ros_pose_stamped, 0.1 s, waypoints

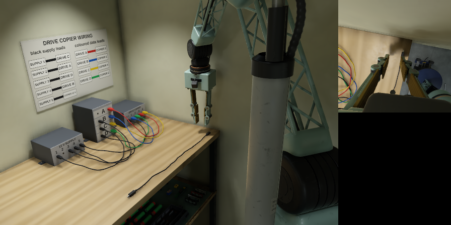R 708 -203 80, 5 -6 -100, -89 -45 -2, 40. Base. Camera -292 537 613, 81 -46 -37, -51 -86 -5
pose: {position: {x: 0.7084, y: -0.2030, z: 0.0799}, orientation: {x: 0.851, y: -0.524, z: 0.037, w: 0.010}}
gripper: {position: 0.0400}
base: {forward: 0.0000, left: 0.0000, turn_left: 0.000}

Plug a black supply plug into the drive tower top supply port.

pose: {position: {x: 0.6868, y: -0.2158, z: 0.0699}, orientation: {x: 0.818, y: -0.574, z: 0.028, w: 0.020}}
gripper: {position: 0.0407}
base: {forward: -0.0001, left: 0.0001, turn_left: 0.000}
